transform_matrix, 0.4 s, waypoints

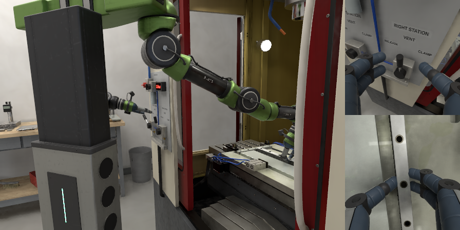R 540 -671 27, 36 5 -93, 68 -70 22, 12, tips 0 -14 144, 12 16 146, -12 16 146. L 482 80 250, 85 -39 -34, -41 -91 0, 51, tips 0 35 145, 12 -34 147, -12 -34 147. Camera -624 -575 422, 90 40 -15, 40 -92 -3
right matrix: 0.638 0.683 0.357 0.540 0.717 -0.695 0.049 -0.671 0.281 0.225 -0.933 0.027; gripper: 0.012; thumb: 0.000 -0.014 0.144; index: 0.012 0.016 0.146; middle: -0.012 0.016 0.146
left matrix: 0.312 -0.415 0.855 0.482 -0.142 -0.910 -0.390 0.080 0.939 0.000 -0.343 0.250; gripper: 0.051; thumb: 0.000 0.035 0.145; index: 0.012 -0.034 0.147; middle: -0.012 -0.034 0.147

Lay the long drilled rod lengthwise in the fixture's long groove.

right matrix: 0.637 0.683 0.357 0.538 0.717 -0.695 0.049 -0.665 0.282 0.225 -0.933 0.028; gripper: 0.000; thumb: 0.000 0.015 0.127; index: 0.012 -0.011 0.133; middle: -0.012 -0.012 0.131
left matrix: 0.312 -0.415 0.855 0.481 -0.141 -0.910 -0.390 0.080 0.940 0.001 -0.342 0.250; gripper: 0.052
